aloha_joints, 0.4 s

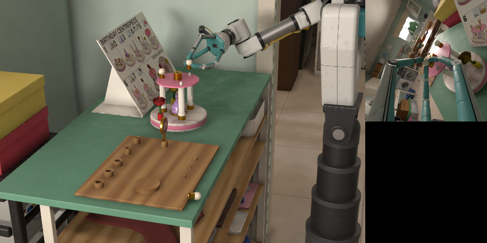R joints 49 77 -76 102 -3 47 -117, 527 -183 194, 28 95 -14, -4 -13 -99, 17, tips 0 -14 199, 12 7 199, -14 8 199. Torso joints 374. Camera -169 1614 813, 34 -85 -40, -93 -37 -2
[0.851, 1.349, -1.333, 1.783, -0.052, 0.827, -2.050, 0.10, 0.000, -0.014, 0.199, 0.012, 0.007, 0.199, -0.014, 0.008, 0.199, 0.374]

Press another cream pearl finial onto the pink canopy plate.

[0.831, 1.335, -1.337, 1.767, -0.033, 0.838, -2.056, 0.01, 0.000, -0.004, 0.195, 0.000, 0.000, 0.195, 0.001, -0.002, 0.193, 0.374]
